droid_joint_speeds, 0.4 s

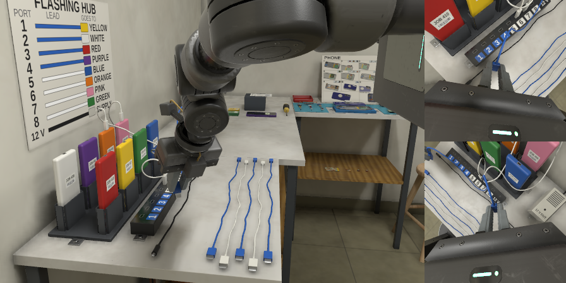R joints 102 51 -106 110 -48 -1 -83, 577 -239 187, 35 41 -84, 79 -61 3, 11. L joints 93 30 -111 107 -39 -15 -75, 566 88 104, 33 -44 -84, -82 -57 -2, 15. Torso joints 692. Base. Camera 416 777 394, 11 -95 -28, -99 -11 0

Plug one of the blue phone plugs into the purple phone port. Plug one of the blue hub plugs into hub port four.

[-0.10, -0.23, 0.16, 0.18, 0.15, -0.78, 0.71, 1.00, -0.23, -0.09, 0.07, 0.16, 0.25, -0.87, 0.32, 1.00, 0.000, 0.000, 0.000, 0.000]
